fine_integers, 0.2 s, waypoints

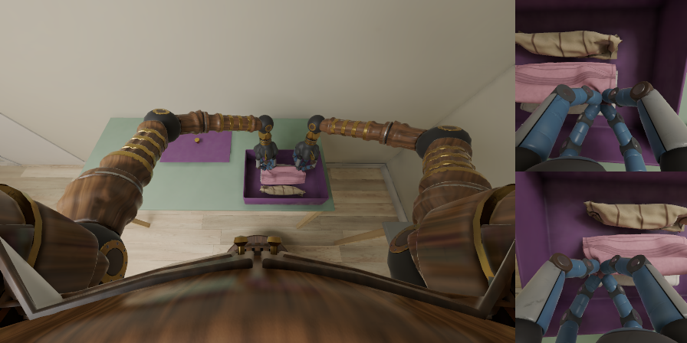R 588 -253 917, -26 7 -96, 68 72 -13, 11, tips 0 -17 176, 13 -2 174, -1 14 174, -13 1 173. L 589 -53 918, -25 -7 -97, -68 72 13, 9, tips 0 16 175, 11 -1 172, 1 -13 173, -11 -1 172. Base. Head 0 62. Camera 104 -3 1785, 46 0 -89, 0 -100 0
58804,-25260,91724,-10894,-26602,484,1110,0,-1700,17599,1344,-156,17427,-97,1370,17405,-1334,65,17346,58868,-5307,91777,10920,-26660,-507,859,0,1565,17468,1084,-54,17236,63,-1254,17310,-1131,-135,17228,0,0,0,-4,10833

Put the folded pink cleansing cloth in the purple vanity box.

59146,-25344,91408,-10941,-26743,384,0,0,-321,16773,-549,-34,16195,-4,-418,16270,447,-17,16234,59203,-5303,91480,10981,-26709,-444,0,0,384,16759,-283,-47,16278,46,334,16276,348,-34,16309,2,17,1,16,10833
